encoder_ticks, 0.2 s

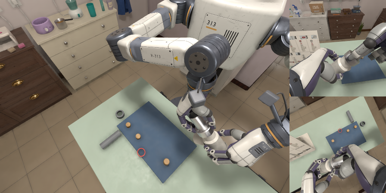R joints 89 11 -69 95 83 -101 160, 500 93 1126, -1 71 -70, 26 -68 -69, 40, tips 15 19 124, 24 74 125, 6 75 125, -10 43 56, -22 42 51. L joints 52 53 -38 121 73 -78 64, 501 148 1077, -16 -53 -83, -99 5 15, 44, tips 11 -17 124, 24 -76 126, 5 -77 126, -10 -42 56, -22 -41 51. Torso joints 718. Base. Camera 720 55 1529, -44 -35 -83, -57 82 -4
3056,2174,1267,3130,2990,901,3871,40,15,19,124,24,74,125,6,75,125,-10,43,56,-22,42,51,2643,2654,1621,3422,2882,1162,2779,44,11,-17,124,24,-76,126,5,-77,126,-10,-42,56,-22,-41,51,718,0,0,2048

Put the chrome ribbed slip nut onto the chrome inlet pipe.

3056,2175,1268,3131,2992,902,3871,28,15,18,124,24,75,125,6,76,125,-10,43,56,-22,42,51,2642,2654,1621,3422,2881,1162,2781,29,18,-57,111,21,-55,120,5,-56,119,-10,-43,56,-21,-41,51,718,0,0,2048
